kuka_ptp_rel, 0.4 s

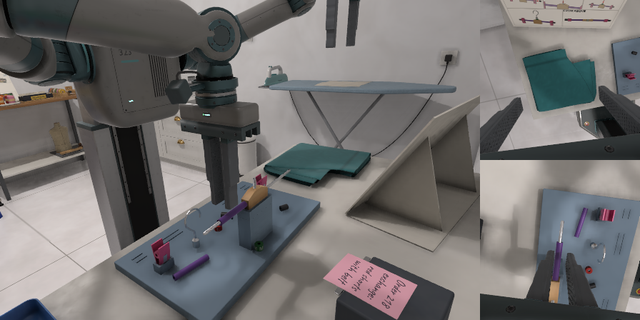R joints 105 36 -109 105 -81 78 -27, 597 -181 155, 1 -1 -100, -100 -4 -1, 20. L joints 125 54 -101 96 -67 106 -137, 560 369 396, 0 0 -100, 0 -100 0, 128. Torso joints 633. Camera 918 -494 396, -62 70 -36, 76 65 -5

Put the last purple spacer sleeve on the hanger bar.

R: PTP_REL {A1 -0.33, A2 4.35, A3 -3.02, A4 6.64, A5 -3.93, A6 0.45, A7 9.41}
R: GRIP(23.1)
L: PTP_REL {A1 -0.05, A2 -0.07, A3 -0.02, A4 -0.13, A5 -0.02, A6 -0.01, A7 -0.07}
